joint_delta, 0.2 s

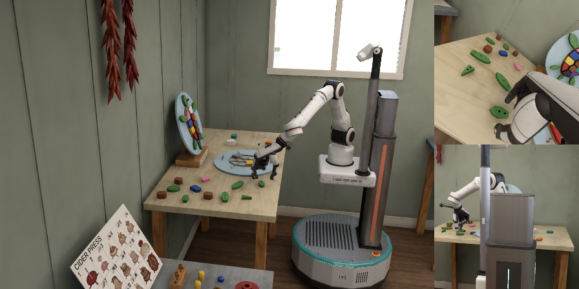R joints -59 24 91 -56 60 64, 482 516 56, 0 0 -100, 100 3 0, 37, tips 21 26 176, 22 107 178, 9 61 105, -14 57 94, -30 55 85. Torso joints 377. Base. Camera 314 2678 1032, 18 -92 -35, -98 -19 1

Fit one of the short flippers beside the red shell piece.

R508513498500485506494t500505500i499496500m500500500r500500500l500500500 B500500500
